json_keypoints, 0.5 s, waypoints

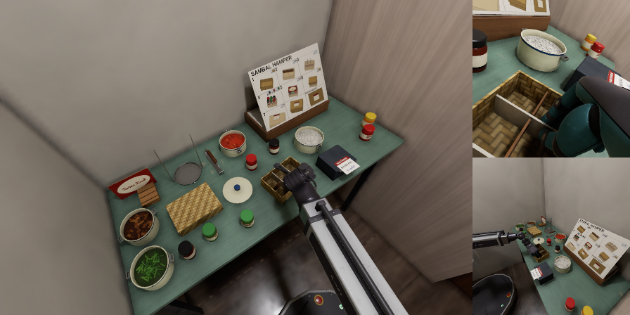R 548 -380 45, 27 -7 -96, -8 -100 5, 0, tips 15 39 122, 24 55 121, 6 53 124, -8 29 69, -17 31 61. Base. Camera 320 120 847, 49 -40 -77, -72 -68 -11
{"arm": {"points": [515.4, -372.4, 160.3, 548.7, -370.1, 44.6, 547.1, -390.3, 45.5], "thumb": [15.1, 38.7, 122.2], "index": [23.6, 54.7, 121.1], "middle": [6.4, 53.3, 123.7], "ring": [-7.6, 29.0, 68.6], "little": [-16.9, 30.7, 60.9]}, "base": [0.0, 0.0, 0.000]}

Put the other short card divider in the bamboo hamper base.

{"arm": {"points": [515.4, -372.4, 160.3, 549.0, -365.9, 44.4, 546.8, -394.6, 45.8], "thumb": [15.2, 33.6, 122.5], "index": [23.6, 60.7, 122.4], "middle": [6.4, 59.7, 123.8], "ring": [-7.1, 29.0, 69.1], "little": [-16.2, 30.8, 61.5]}}
